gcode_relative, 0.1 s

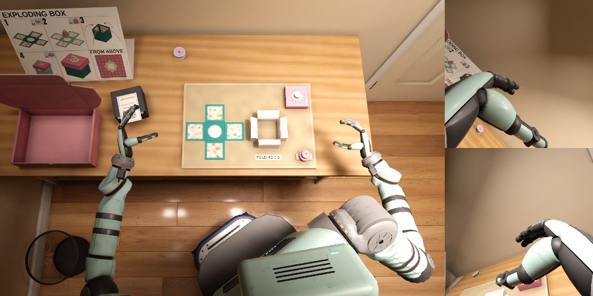R 209 -489 1006, 82 54 -18, 57 -79 24, 60, tips 13 4 105, 18 76 106, 3 77 105. L 551 18 1168, 0 -99 15, -99 -1 -11, 81, tips 13 10 103, 18 -89 104, 3 -89 105. Base. Camera 149 46 2114, 21 -16 -96, -59 -81 1

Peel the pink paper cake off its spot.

T1 G91 G1 X1.0 Y5.3 Z-4.6 A-3.2 B1.7 C2.0 S41.0
T1 M100 (thumb) 1.0 14.8 -0.7
T1 M100 (index) 0.0 -9.6 0.3
T1 M100 (middle) 0.0 -5.1 0.0
